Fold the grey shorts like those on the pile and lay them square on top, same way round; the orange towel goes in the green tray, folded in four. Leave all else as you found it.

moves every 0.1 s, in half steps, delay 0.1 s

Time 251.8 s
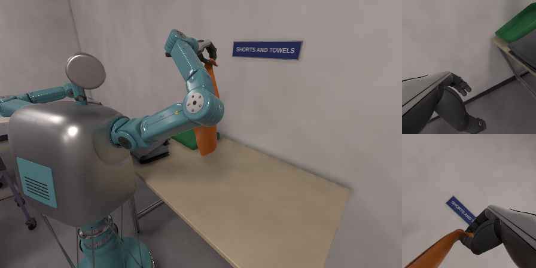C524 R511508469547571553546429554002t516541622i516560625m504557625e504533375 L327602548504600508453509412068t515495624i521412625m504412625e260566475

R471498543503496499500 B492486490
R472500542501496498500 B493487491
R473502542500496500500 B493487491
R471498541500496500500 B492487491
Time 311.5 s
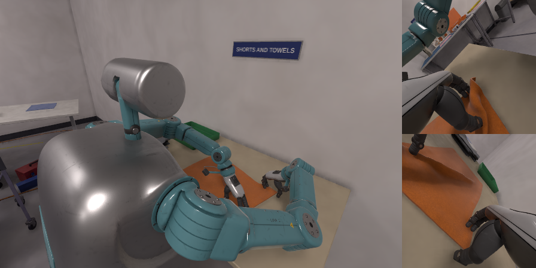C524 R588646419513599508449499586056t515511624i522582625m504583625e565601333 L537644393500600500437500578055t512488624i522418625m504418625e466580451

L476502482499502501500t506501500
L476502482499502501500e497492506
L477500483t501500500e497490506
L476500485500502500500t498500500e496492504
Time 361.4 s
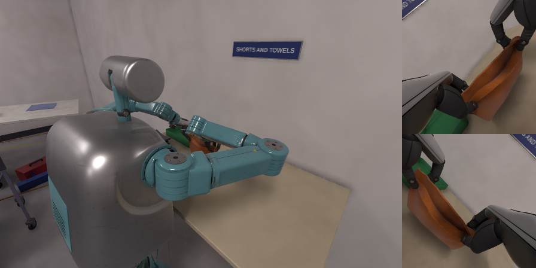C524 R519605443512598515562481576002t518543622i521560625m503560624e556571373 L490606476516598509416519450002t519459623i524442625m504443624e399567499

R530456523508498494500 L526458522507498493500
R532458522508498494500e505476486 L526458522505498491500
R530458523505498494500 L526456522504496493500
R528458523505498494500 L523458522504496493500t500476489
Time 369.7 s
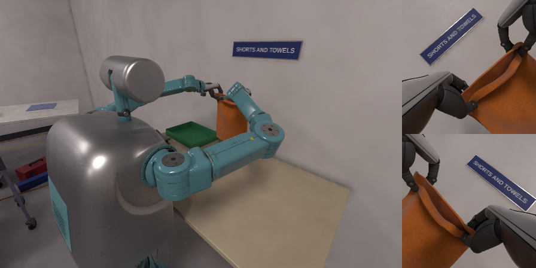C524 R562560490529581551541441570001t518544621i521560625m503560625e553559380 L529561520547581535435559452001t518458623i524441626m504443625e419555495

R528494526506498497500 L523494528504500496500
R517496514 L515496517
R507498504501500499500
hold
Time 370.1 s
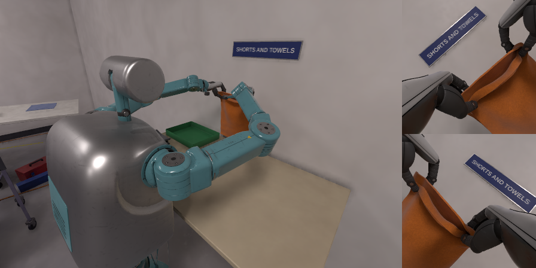C524 R567560495530579553539439569001t518544621i521560626m503560625e551559383 L534559524549579537436561453001t518458622i524441626m504443625e424556493

hold
hold
B500505499
B500513498
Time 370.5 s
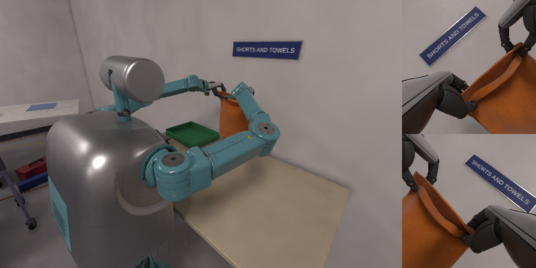C524 R567560495530579554539439569001t518544621i521560626m503560625e551559383 L534559524549579537437562453001t518458622i524441626m504443625e424556493

B501524497
B501533496
B501542495
B502549494
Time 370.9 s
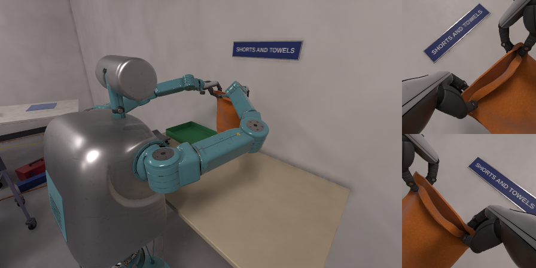C524 R560560502531579553539439568001t518544621i521560626m503560625e544559389 L527559531550579536436561454001t518458622i524441626m504443625e418556500

B502555493
B502560493
B503563492
B503565492
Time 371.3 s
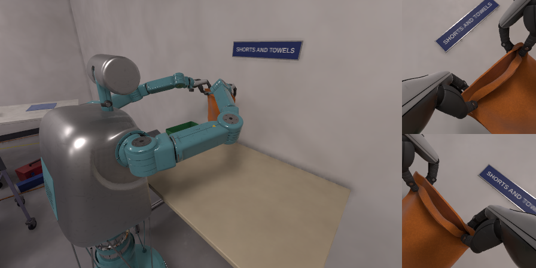C524 R544560516532579553541439568001t518544621i521560626m503560625e527559403 L512559547550579535435562455001t519458622i524441626m504443625e403556517

L500500500 B502566492
R500500500 B502565492
B503563492
B502559492
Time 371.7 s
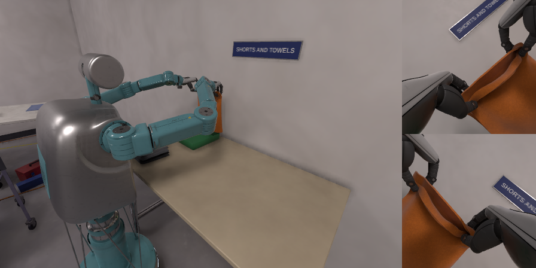C524 R526559534533579552542439567001t518544621i521560626m503560625e506559421 L495559565551579534434562457001t519458622i524441626m504443625e385556538

B502554493
B502547494
B502540495
B501532496
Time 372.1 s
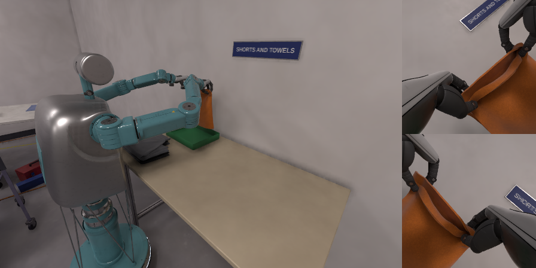C524 R513559548534579551544439566001t518544621i521560626m503560625e490559436 L482559580552579533433562458001t519458622i524441626m504443625e371556556

B500523497
B500513499
hold
hold
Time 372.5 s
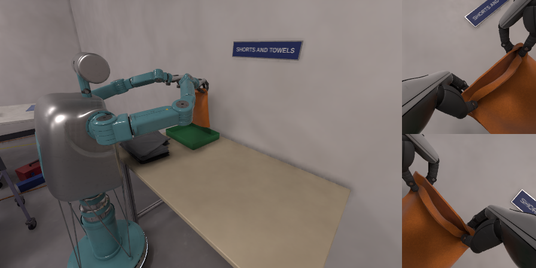C524 R508559554535579551544439565001t518544621i521560626m503560625e482559443 L477559586552579532433562459001t519458622i524441626m504443625e365556564

hold
hold
hold
hold
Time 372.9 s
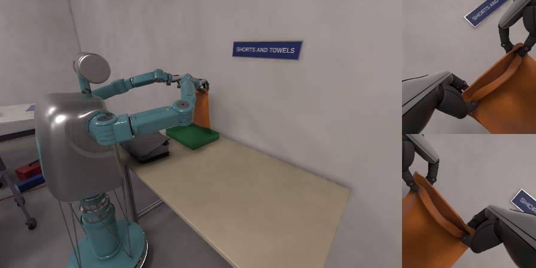C524 R508559553535579551544439565001t518544621i521560626m503560625e482559443 L477559585552579533433562459001t519458622i524441626m504443625e365556564

hold
L500500500
hold
hold
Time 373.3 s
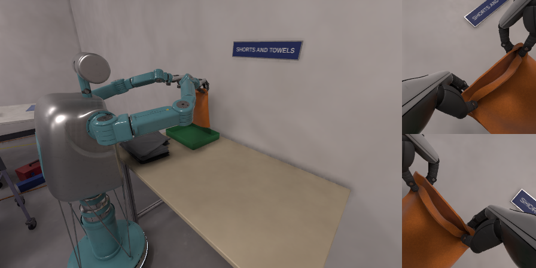C524 R508560553535579551544439565001t518544621i521560626m503560625e482559443 L477559585552579533433562459001t519458622i524441626m504443625e365556564

hold
hold
hold
hold
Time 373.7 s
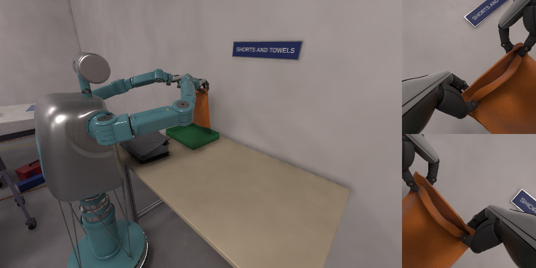C524 R508560553535579551544439565001t518544621i521560626m503560625e482559443 L477559585552579533433562459001t519458622i524441626m504443625e365556564

hold
hold
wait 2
R508508509 L507506511
R516516518501500498500 L514512518501500498500
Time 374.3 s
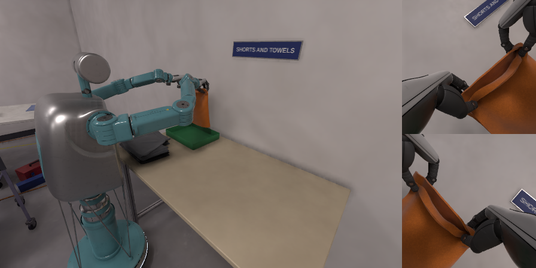C524 R508560553535579551544439565001t518544621i521560626m503560625e482559443 L478559585552579533433562459001t519458622i524441626m504443625e365556564

R518520522 L518516522502500497500
R518520522503500500500 L518516522
R517520521504500498500 L515518520502500497500
R516524518 L514520518
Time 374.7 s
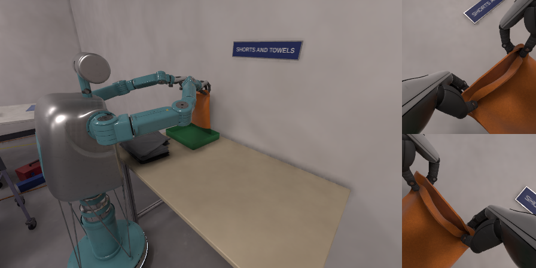C524 R512563558535578551544438565001t518544621i521560626m503560625e481561447 L481562590553578533434563459001t519458622i524441626m504443625e368558562

R515526517502500497500 L514520518501500496500
R513526516 L512522517
R512526514504500498500 L510524513502500497500
R510528513 L507524511502500497500
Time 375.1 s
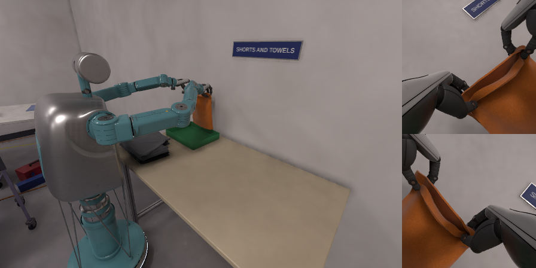C524 R515569562536577553543436564001t518544621i521560626m503560625e479564450 L484567594555576534435564460001t519458622i524441626m504443625e370561562

R510530510504500498500 L504526508502500497500
R507532508 L502526504502500497500
R503532505502500497500 L497530500
R500534500 L492532497
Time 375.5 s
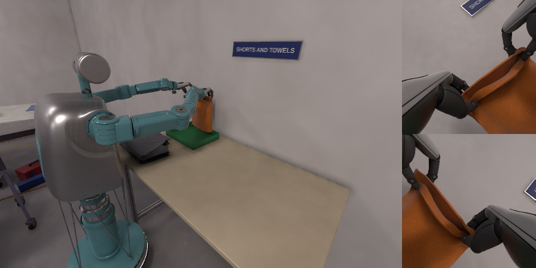C524 R517575564537575555542434562001t518544621i521560626m503560625e478569452 L485572595556575535436566461001t519458622i524441626m504443625e371565561

R495536496 L491534493e484518508
R493538492 L489534489e484518508
R490538490 L487536487e484522508
R487540487 L484534488
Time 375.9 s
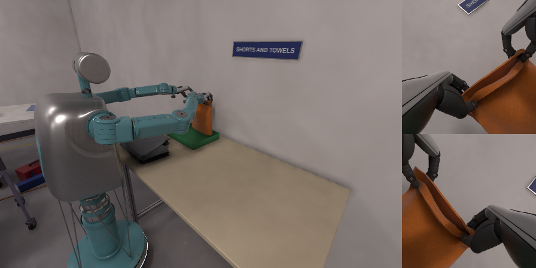C524 R516583564537575555541433562001t518544621i521560626m503560625e478574450 L483580594557574535437567461001t519458622i524441626m504443625e368570563

R486540486e509522482 L486532486499500502500
R487536484499500502500 L484530485498500503500
R482532484498500503500 L482530484498500503500
R479532481495500503500 L481528482498500503500
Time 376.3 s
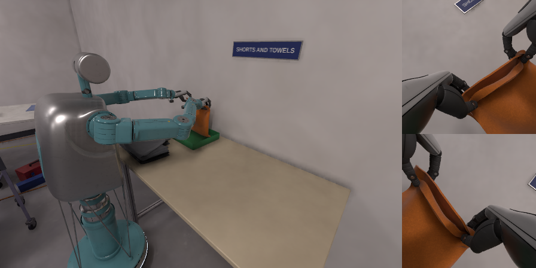C524 R513591561537575555542434562001t518544621i521560626m503560625e480579447 L480587591556575535436566460001t519458622i524441626m504443625e365574564

R478532480495500503500 L478530483498500503500
R479530478496500502500 L479528481498500503500
R478530480496500502500 L479528481496500505500
R478528480495500503500 L478526483498500506500
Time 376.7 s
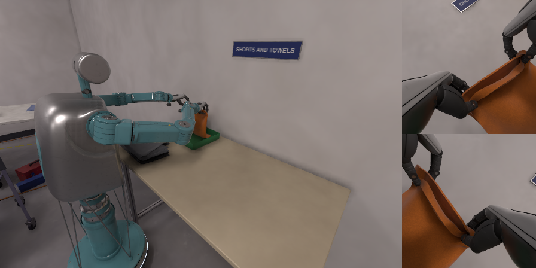C524 R508598557536577553543436564001t518544621i521560625m503560625e481584442 L476593586554577533435564459001t519458622i524441626m504443625e361578566

R478528480493500505500 L479526481498500506500e482500506
R478528480493500505500 L479526481497500508500e485500506
R478528480493500505500 L479522481495500506500e486502504
R478528480493500505500 L478524483494500508500
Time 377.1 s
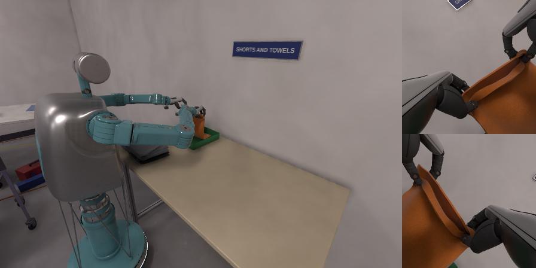C524 R503604552533580550545440567001t518544621i521560625m503560625e482586439 L471599582551580532432560458001t519458622i524441626m504443625e358579567

R478524480492500504500 L478522483495500509500
R478524480491500505500 L479522481497500508500
R478524480492500507500 L481522482495500506500
R478522480493500505500 L480520484495500506500
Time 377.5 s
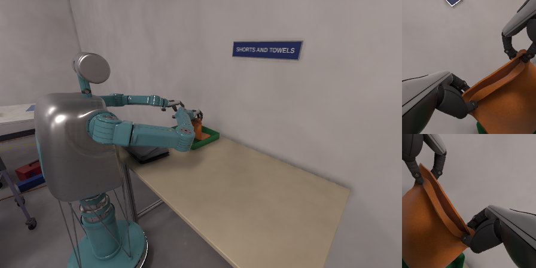C524 R498610547530584545547446570002t518544621i521560625m503560625e483588436 L467604578546584529429554456001t519458623i524441626m504443625e355580568

R479520481492500504500e505500491 L480520484497500508500
R481520482492500504500e503498492 L481518482497500508500
R481520482493500505500e503500492 L482516484495500509500
R481518482492500507500 L482516484494500508500i495520491
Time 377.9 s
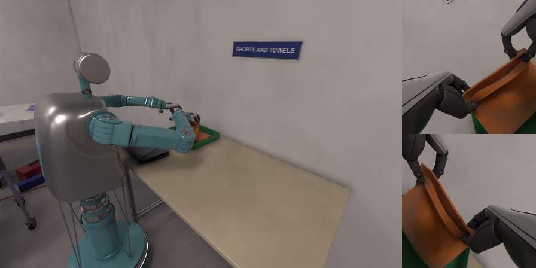C524 R493615543528587540549451572002t518543622i521560625m503560625e483589434 L462609574542587526426549454001t519458623i524441626m504443625e353582568

R482518484492500507500 L481516485495500509500
R482514484492500504500 L483514486495500509500i497521491
R484516482492502504500 L484512488497500508500
R486516482493502505500 L486512486495500506500
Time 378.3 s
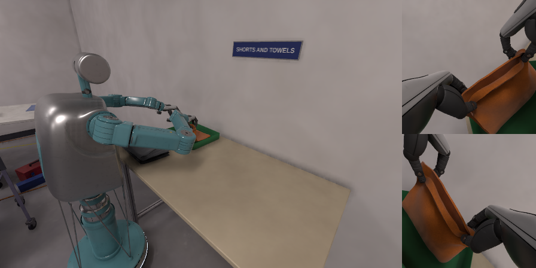C524 R489618539524590536550457575002t518543622i521560625m503560625e484590432 L458612570536590523423543452001t517458623i520440626m503444624e351582568

R485514483495500503500 L486512486495500506500
R486510486495500503500 L487508487496500505500t500475488i493519492
R491506493 L492504491i493518492
L497502498
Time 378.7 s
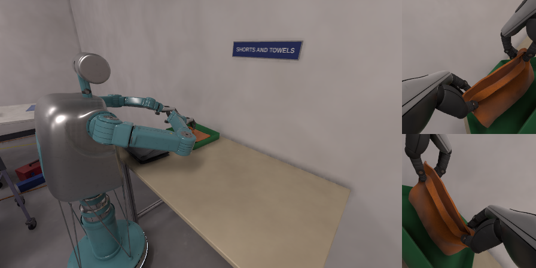C524 R486621536522592532552462576002t518543622i521560625m503559625e484591431 L455615567533592520422538451000t519458623i526442625m504444624e350582569

Lt501476488i497520491
hold
hold
Li493519492
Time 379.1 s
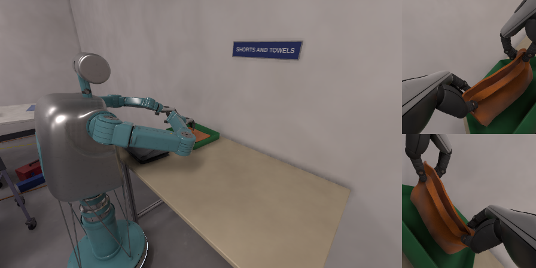C524 R485622535521593531552462576002t518543622i521560625m503559624e484591431 L455615567532592520422538451000t519458623i527442625m504444624e350582569

hold
hold
Li496520491
hold
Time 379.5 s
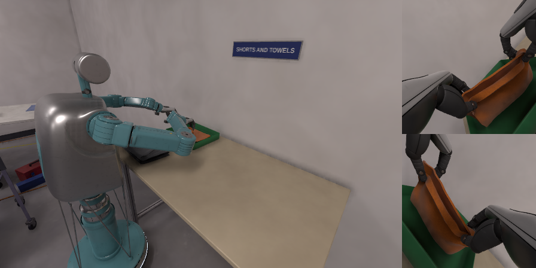C524 R485622536521593531552462577002t518543622i521560625m503559624e484591431 L455615567532592520422538451000t517457623i522441626m503445624e350582569

hold
Li498521491
L499500502500500503500
R501496496496500502500 L494494501499500504500
R497490495493500505500 L492490497497500508500t500475488i493518492m501509496e500480503
R497490495495500503500 L495490496
